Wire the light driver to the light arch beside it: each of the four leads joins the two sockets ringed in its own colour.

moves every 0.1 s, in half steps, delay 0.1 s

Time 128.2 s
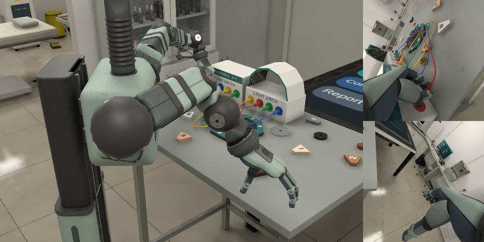C527 R535631422500600500595500470080t513490603i518589604m503590605r489590602e471571382 L515669666503599516447488584007t513471604i520453606m506451605r492464547e472600623

L510496509505500496500
L510496509506500494500
L508496510508500491500
L510496511509502489500
L513496513509502489500
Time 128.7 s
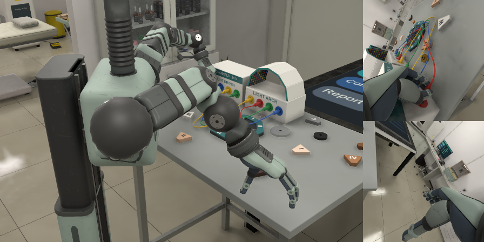C527 R535631421500600500595500470080t513490603i518589604m503590605r489590602e471571382 L516669668506598519446488584006t514470604i520452606m504450606r492464547e472601623

L517498513509500489500
L517498513508500491500
L515496512506500492500
L512496511504500494500
hold
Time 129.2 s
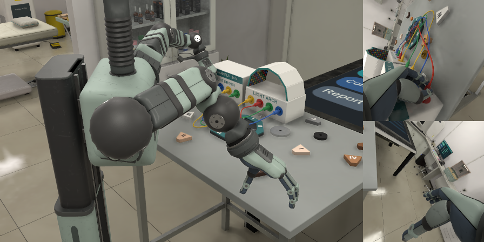C527 R535631421500600500595500470080t513490603i518589604m503590605r489590602e471571382 L518669670513596523447487584006t515469604i521452606m504449606r492464547e471601623

hold
L511496507t500481492m500513494r500500499
L502498499t500490497i498507498m500507498
L492498490503500497500t499500500i500499500m500501500r500500501
L489496487t500500499m500499500r500500501
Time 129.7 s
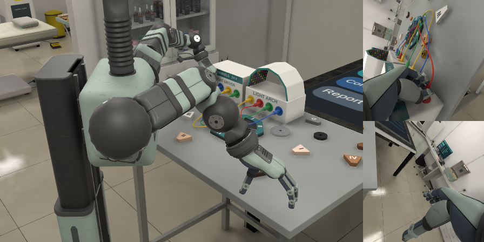C527 R535631421500600500595500470080t513490603i518589604m503590605r489590602e471571382 L518669669514596524447487584006t515469604i521452606m504449606r492464547e471601623

L487492487t501500500i500498500
L482478485t501499499m500498499
L476462481t501500500i500498500m500498500
L470448474t500505500i500494500m500495500r500501501
L462438471t499509501i500491500m500493500r500501504
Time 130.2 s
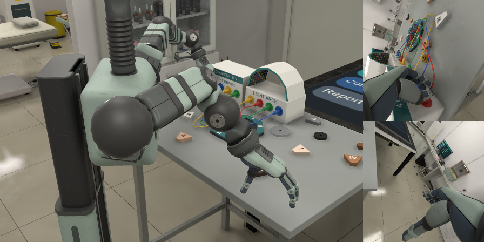C527 R536631422500600500595500470080t513490603i518589604m503590605r489590602e471571382 L515665666515596525447486584010t515471604i521450606m504447606r492464548e472593622

L457436468t498512500i499489499m501490499r500502506
L459440468t498513500i499489499m501490499
L466450474t499509500r500501504
L475464481500500500500t499505500m500497500
L485482488m500499500e490476489
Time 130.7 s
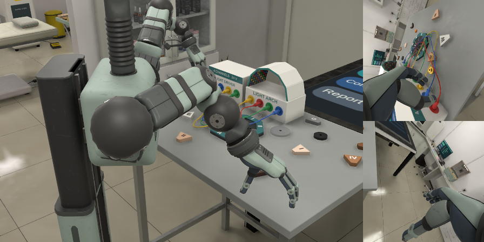C527 R536631422500600500595500470080t513490603i518589604m503590605r489590602e471571382 L505650659515595525447486583037t513485604i520436605m505435605r492466554e472576616

L494492494
hold
hold
hold
hold
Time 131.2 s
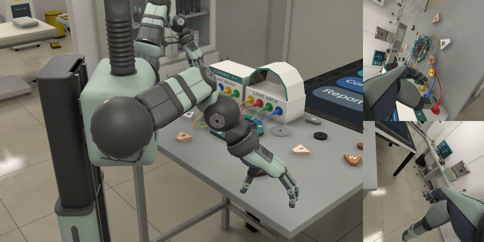C527 R536631422500600500595500470080t513490603i518589604m503590605r489590602e471571382 L504648658515596525447486583040t513487604i520434605m505434605r492466555e470572614

hold
hold
hold
hold
hold
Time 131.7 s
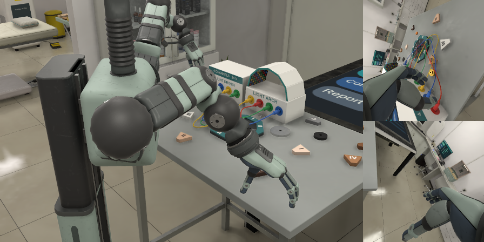C527 R536631422500600500595500470080t513490603i518589604m503590605r489590602e471571382 L504648658515596525447486583040t513487604i520434605m505434605r492466555e470573614

done
